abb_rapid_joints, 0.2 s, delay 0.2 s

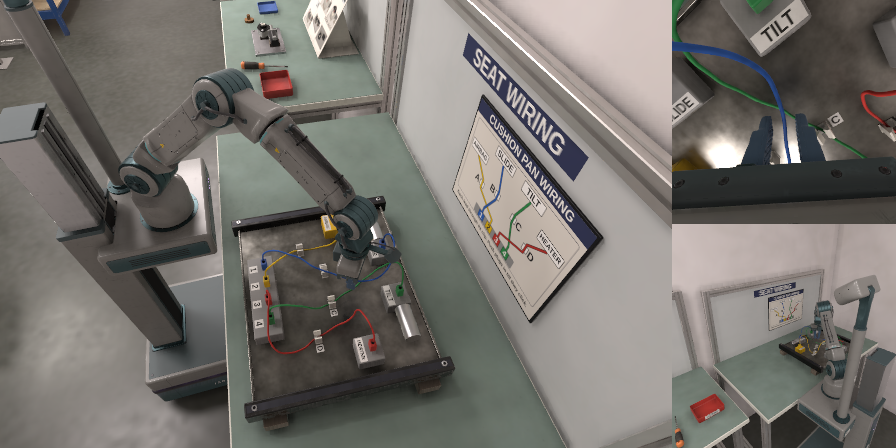R joints 29 42 -20 82 16 58 -19, 498 -400 108, 0 -1 -100, -56 -83 0, 24. Torso joints 522. Base. Camera 324 -874 918, 17 62 -77, 96 -27 0
MoveAbsJ [29.4,41.9,-20.4,82.1,15.7,58.3,-19.2], vmax, fine, tool0;
g_MoveTo 23.9;
Set_torso [521.8];
Set_base [0.0,0.0,0.0];

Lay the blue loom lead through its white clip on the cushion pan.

MoveAbsJ [29.4,41.9,-20.4,82.0,15.7,58.4,-19.2], vmax, fine, tool0;
g_MoveTo 0.0;
Set_base [0.0,-0.1,0.0];
